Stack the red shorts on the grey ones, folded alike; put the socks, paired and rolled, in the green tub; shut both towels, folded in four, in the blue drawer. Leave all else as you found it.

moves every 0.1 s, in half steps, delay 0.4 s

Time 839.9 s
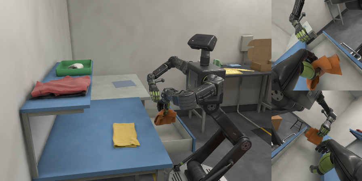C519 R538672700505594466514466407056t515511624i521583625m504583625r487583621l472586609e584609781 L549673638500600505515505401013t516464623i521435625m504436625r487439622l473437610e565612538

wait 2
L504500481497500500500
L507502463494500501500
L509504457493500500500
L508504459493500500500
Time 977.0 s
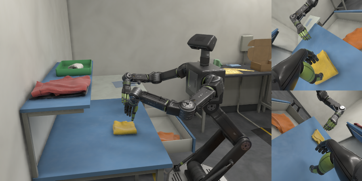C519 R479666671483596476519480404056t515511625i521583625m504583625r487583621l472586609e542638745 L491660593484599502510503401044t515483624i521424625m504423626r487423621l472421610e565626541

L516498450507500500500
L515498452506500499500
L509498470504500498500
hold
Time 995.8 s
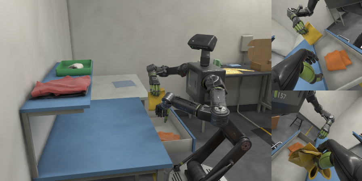C519 R537648669502597477514477404007t516538623i521560625m504561625r487556622l472557609e560629767 L543665599496599513514514402046t515484624i521422625m504423626r487422621l472420610e602626520

R526554516494500498500 L513522537
R518556513496500499500 L511522535498500499500
R511556508496500499500 L506512522
R506554502496500499500
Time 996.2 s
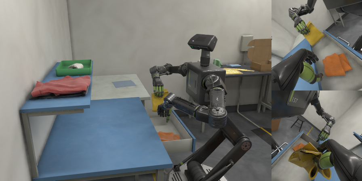C519 R545654674504596474514474405007t516538623i521560625m504561625r487556622l472557609e570626774 L547668607497599514514514402046t515484624i521422625m504423626r487422621l472420610e600628521

R504554501496500499500
R504556501494500498500
R503554502493500500500
R502554504494500501500
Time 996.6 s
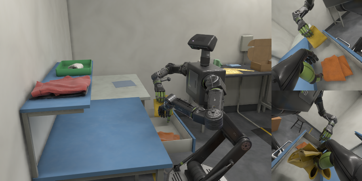C519 R548665676505595470514470406007t516539623i521560625m504561625r487556622l472557609e577625777 L549672612498599513514513402046t515484624i521422625m504423626r487422621l472420610e596632523

R503554507496500499500
R501550508496500499500
R501530506
hold
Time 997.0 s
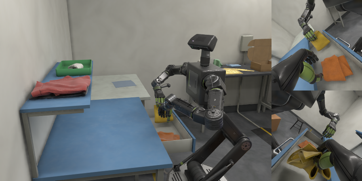C519 R548679676505594466514465407007t516539623i521560625m504562625r487556622l472557609e579628777 L549672612498599513514514402046t515484624i521422625m504423626r487422621l472420610e596632523

hold
hold
hold
hold
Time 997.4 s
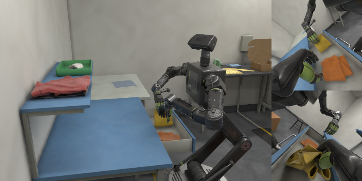C519 R548687677506593463513463408007t516539623i521560625m504562625r487556622l472557609e580632776 L549672612498599513514513402046t515484624i521422625m504423626r487422621l472420610e596632523

R500498497 L501500498
hold
hold
hold
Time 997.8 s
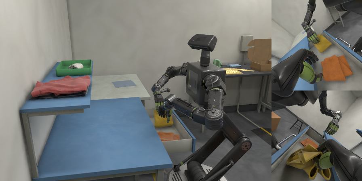C519 R548687677506593463513463408007t516539623i521560625m504562625r487556622l472557609e580632776 L549672612498599513514514402046t515484624i521422625m504423626r487422621l472420610e596632523

hold
hold
hold
hold
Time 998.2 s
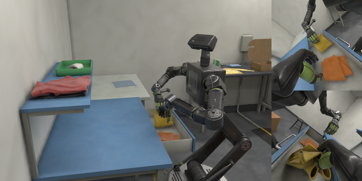C519 R548687677506593463513463408007t516539623i521560625m504562625r487556622l472557609e580632776 L549672612498599513514514402046t515484624i521422625m504423626r487422621l472420610e596632523

hold
hold
R498496482496500499500
R495494462491500499500
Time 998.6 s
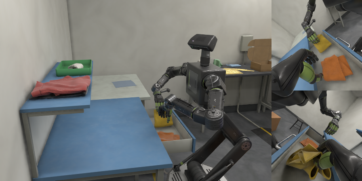C519 R548687677506593463513463408007t516539623i521560625m504562625r487556622l472557609e580632776 L549672612498599513514513402046t515484624i521422625m504423626r487422621l472420610e596632523

R495496462491500499500
R499498474493500500500
R501508488494500501500
R501520498
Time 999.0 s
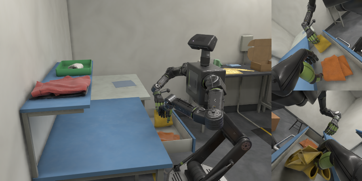C519 R548687674506592461513461409007t516539623i521560625m504562625r487556622l472557609e579633776 L549672612498599513514513402046t515484624i521422625m504423626r487422621l472420610e596632523

R500528503
R500528507
R498524516503500500500
R498520523
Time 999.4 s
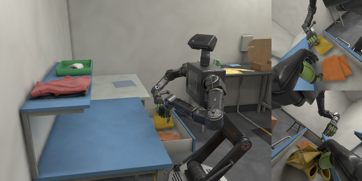C519 R547688669506590457513457411007t516539623i521560625m504562625r487556622l472557609e577638773 L549672612498599513514514402046t515484624i521422625m504423626r487422621l472420610e596632523

R498518530504500501500
R497516532504500501500
R496518529506500502500
R498518526509500501500
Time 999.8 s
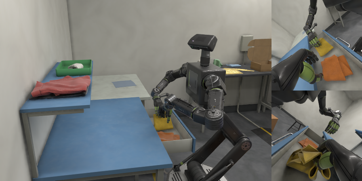C519 R547694671507590458513457411007t516539623i521560625m504562625r487556622l472557609e578640772 L549672612498599513514514402046t515484624i521422625m504423626r487422621l472420610e596632523

R498516526509500501500
R497516525509500501500
R497518525510500503500
R498518523513500502500
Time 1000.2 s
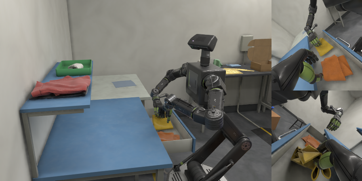C519 R546699678506592462513461409007t516539623i521560625m504562625r487556622l472557609e580638774 L549672612498599513514514402046t515484624i521422625m504423626r487422621l472420610e596632523

R498520520513500502500
R497520518513500502500
R499512512509500501500
hold
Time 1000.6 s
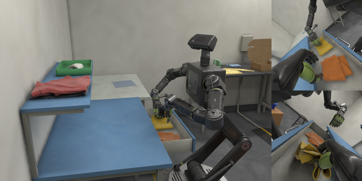C519 R545703684505595469514468406007t516539623i521560625m504562625r487556622l472557609e581637775 L549672612498599513514514402046t515484624i521422625m504423626r487422621l472420610e596632523

hold
hold
hold
R501500498503500500500
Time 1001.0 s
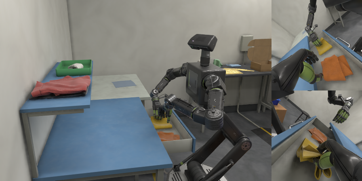C519 R544707688504597476514476404007t516538623i521560625m504561625r487556622l472557609e580636775 L549672612498599513514513402046t515484624i521422625m504423626r487422621l472420610e596632523

R502506494507500500500
R504510488513500502500
R505510486516500502500
R504510484516500502500
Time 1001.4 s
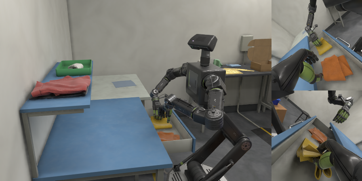C519 R544707688503597476514476404007t516538623i521560625m504561625r487556622l472557609e580636775 L549672612498599513514513402046t515484624i521422625m504423626r487422621l472420610e596632523

R504510484518500503500
R503506482515500503500
R501504491509500501500
R500500497503500502500
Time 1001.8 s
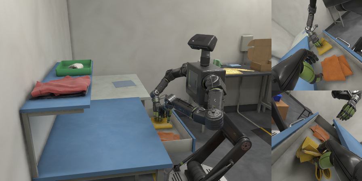C519 R545709686503599484514484402007t516538623i521560625m504561625r487556622l472557609e578638773 L549672612498599513514513402046t515484624i521422625m504423626r487422621l472420610e596632523

hold
hold
hold
hold
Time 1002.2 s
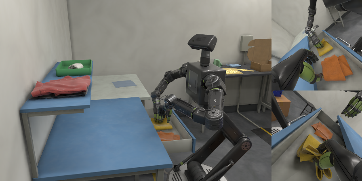C519 R545711683501600495514495401007t516538623i521559625m504561624r487556622l472557609e575641771 L549672612498599513514514402046t515484624i521422625m504423626r487422621l472420610e596632523

hold
hold
R502498501t501514495i500491497
R500500503t500506498i500496499m500498500r500503500l500503500
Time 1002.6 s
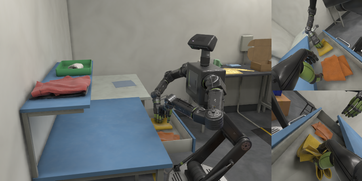C519 R545711683501600495514495401007t516538623i521559625m504561624r487556622l472557609e575641771 L549672612498599513514514402046t515484624i521422625m504423626r487422621l472420610e596632523

R501500506503500500500t499497500i500501500m500501500r500506500l500507500
R501500506t499492501i500505501m500504501r500509500l501508500
R499500504t499491501i500506500l500507500
R499500504t499490501i500507500m501506501r500507500l500507500
R501500506t500494500i500504500m500504500
R501498506t500496500i500504500m500504500r500505500l500505500
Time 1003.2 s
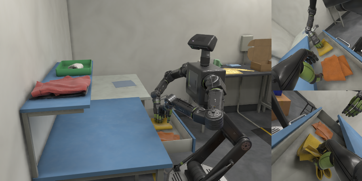C519 R545711684501600496514495401009t516536623i521560625m504561625r487558622l472560609e575641771 L549672612498599513514514402046t515484624i521422625m504423626r487422621l472420610e596632523

R499498504
R499498504t500497500i500504500m500504500r500504500l500504500
R501498506
R501498506t500496500i500504500m500505500r500504500l500505500
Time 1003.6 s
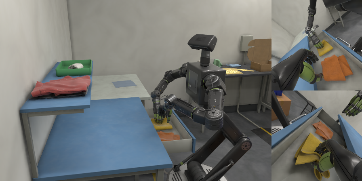C519 R545712685501600496514496401027t515525624i521567625m504567625r487568622l472569609e575640771 L549672612498599513514514402046t515484624i521422625m504423626r487422621l472420610e596632523

R499498504i500503500
R499500504t500495500i500504500m500504500r500505500l500505500
R501500506i500503500m500503500
R501498506t501495500i500505500m500504500r500505500l500504500
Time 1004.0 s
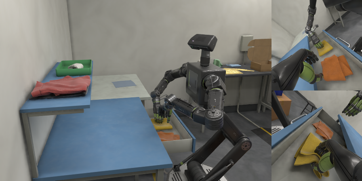C519 R545711686501600496514496401033t515523624i521571625m504571625r487571622l472573609e576640772 L549672612498599513514514402046t515484624i521422625m504423626r487422621l472420610e596632523

R499498504502500501500
R499498504t500496500i500505500m500504500r500504500l500504500
R501498506t500497500i500503500m500503500
R501498506t500495500i500504500m500505500r500504500l501505500
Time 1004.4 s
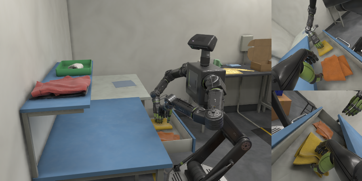C519 R545712688501600496514496401043t514518624i521576625m504576625r487577622l472579609e576639772 L549672612498599513514514402046t515484624i521422625m504423626r487422621l472420610e596632523

R499500504
R499500504t500495500i500504500m500505500r500505500l500504500
R501498506i500503500
R501498506
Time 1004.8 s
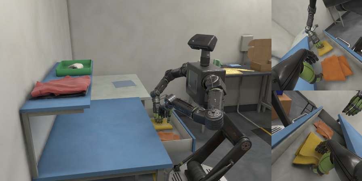C519 R544711689501600497514497401052t515513624i521581625m504580625r487581622l472583609e577638773 L549672612498599513514514402046t515484624i521422625m504423626r487422621l472420610e596632523

hold
hold
hold
R502498501t500497500i500503500m500502500r500503500l500502499
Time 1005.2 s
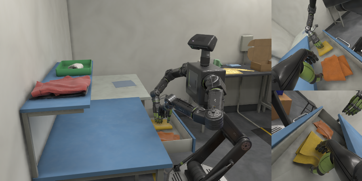C519 R544712690501600497514497401061t515509624i521584625m504585625r487585622l472588609e577638773 L549672612498599513514514402046t515484624i521422625m504423626r487422621l472420610e596632523

R501498506t500495500i500506500m500505500r500505500l500504499
R501498506l500505499
R499498504t500495500i500505500m500505500r500505500l501503499
R499496504503500500500t500496500i500503500m500504500l500503499
R501496506t500494500i500505500m500505500r500505500l500505498
R501498506t500496500
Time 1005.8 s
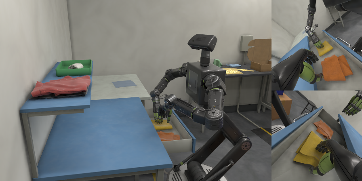C519 R544712691501600497514497401066t515506624i521588625m504588625r487589622l472590609e577637773 L549672612498599513514514402046t515484624i521422625m504423626r487422621l472420610e596632523

R501498506t500496500i500504500m500504500r500504500l500504498
R500490507502500501500
R500482507t500498500i500503500m500503500r500503500l500503499
R500480507503500500500
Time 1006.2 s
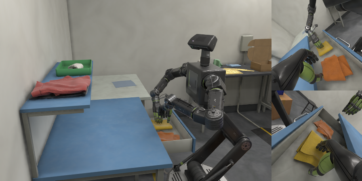C519 R544711692501600498514498401078t515500624i521593625m504593625r487594622l472594608e577636774 L549672612498599513514514402046t515484624i521422625m504423626r487422621l472420610e596632523

R501482506503500500500t500499500
R500488503
hold
hold
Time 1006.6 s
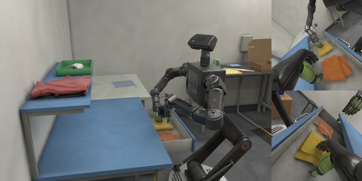C519 R544710693500600499514499401086t515496624i521598625m504597626r487598622l473596607e578635775 L549672612498599513514513402046t515484624i521422625m504423626r487422621l472420610e596632523

hold
R500476500496500499500t500503501i500499501r500498499l500498501
R500452500491500499500t500509501i499496501m501498500r500496499l500497502
R500444500488500499500t500502500i500499500m501500500
R500448497484500498500t500507501i500496500m500498500r500497500l500497501
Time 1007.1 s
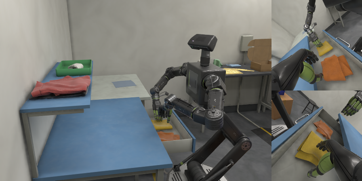C519 R544707694500600500514500401088t515495624i521599625m504598625r487599622l472599605e578633775 L549672612498599513514513402046t515484624i521422625m504423626r487422621l472420610e596632523

R496448492482500497500t500500499i500499499m500495500r500498500
R492448487482500497500t500501499i500497499r500496500l500499501
R490450483482500497500i500498499m500495500
R490454483482500497500t500499500i499500500m500499500
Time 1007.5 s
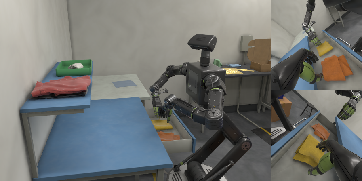C519 R543699694501600494514494401081t515501625i521596626m504597625r487596621l472596607e580629777 L549672612498599513514514402046t515484624i521422625m504423626r487422621l472420610e596632523

R494472488t500507501i500496501m500497500
R499490494496500499500t500502500i500498500m500500499
Rt500509500i500494500m500498500
R502500501t501514500i500492500m500497500
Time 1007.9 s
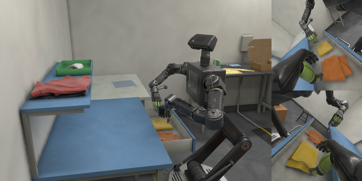C519 R542688691503598481514481403076t515502624i521593625m504593625r487592621l473592608e581625778 L549672612498599513514513402046t515484624i521422625m504423626r487422621l472420610e596632523

Rt500497500i500501500m500500501
R501500498502500501500t500497500i500499500m500496500r500496500l500496501
R508508489504500501500
R514516478509500501500t500501500i500496500m500495500r500494500l500493501
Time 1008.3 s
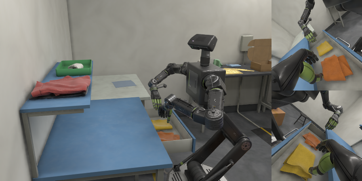C519 R541685690504597476514475404070t515506625i521590625m504591625r487591621l473593608e581625778 L549672612498599513514513402046t515484624i521422625m504423626r487422621l472420610e596632523

R516520474509500501500t500502500i500496500m500495500r500494500
R515520476509500501500t500508500i500496500m500495500r500495500l500494500
R515520479510500503500i500496500m500495500r500495500l500495500
R514522481510500503500t500509500i500490500m500495500r500495500l500495500
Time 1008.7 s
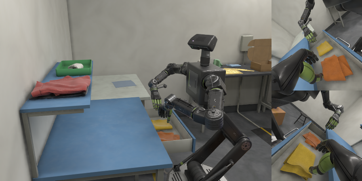C519 R542686689503597477514477404065t515507625i521588626m504587625r487588621l473590609e580625778 L549672612498599513514513402046t515484624i521422625m504423626r487422621l472420610e596632523

R513524482509500501500t500502500i500495500m500495500r500495500l500495500
R512524484509500501500t500508500i500491500m500490500r500490500l500495500
R509524487512500501500t500504499i500498500m500498500r500493500l500495500
R508524489510500503500t501517497i500491499m500496499r500494500l500495500
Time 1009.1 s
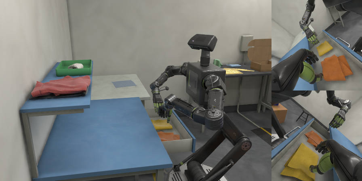C519 R545691684502599484514484402054t515513625i521583626m504582625r487582621l473582609e578630776 L549672612498599513514513402046t515484624i521422625m504423626r487422621l472420610e596632523

R507526490506500502500t500505500i500494500m500495500r500496500l500495500
R507528490504500501500m500495500r500496500l500495500
R505528494506500502500t499499501i500497500m500496500r500496500l500496500
R506528495506500502500t500504499i500497499r500496500l500496500
